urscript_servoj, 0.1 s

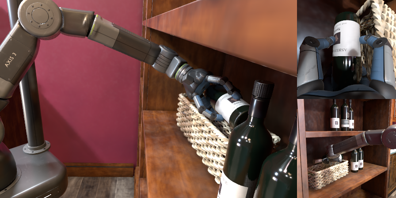R joints -81 28 -21 86 113 -49 126, 473 502 1080, 91 8 -40, -39 41 -82, 75, tips 0 -46 146, 49 3 146, 2 46 146, -43 0 146. Camera 675 -79 1287, -62 71 -33, 74 67 5
servoj([-1.4154, 0.4945, -0.3752, 1.4971, 1.9781, -0.8485, 2.1959])
rq_move(127)
set_thumb([0.000, -0.046, 0.146])
set_index([0.049, 0.003, 0.146])
set_middle([0.002, 0.046, 0.146])
set_ring([-0.043, 0.000, 0.146])

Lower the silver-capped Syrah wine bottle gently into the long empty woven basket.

servoj([-1.3395, 0.5943, -0.3035, 1.3241, 2.1257, -0.9739, 1.9055])
rq_move(153)
set_thumb([0.000, -0.014, 0.134])
set_index([0.004, -0.020, 0.126])
set_middle([-0.012, -0.002, 0.122])
set_ring([0.003, 0.019, 0.121])
